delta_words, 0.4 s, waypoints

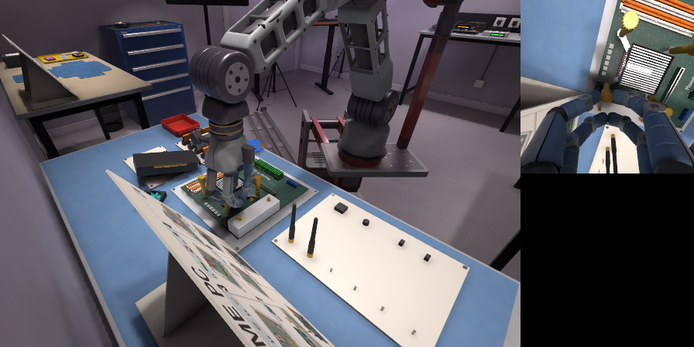R -60 360 413, 0 100 0, 48 0 88, 13, tips 18 -15 147, 18 14 146, -18 6 144, -18 -6 144. Base. Camera 439, 0 59 81, 100 1 0

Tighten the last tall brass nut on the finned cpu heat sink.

R right 1 away 15 ccw 50 open 4t500497500i500502500m500502500r500498500 B500500500
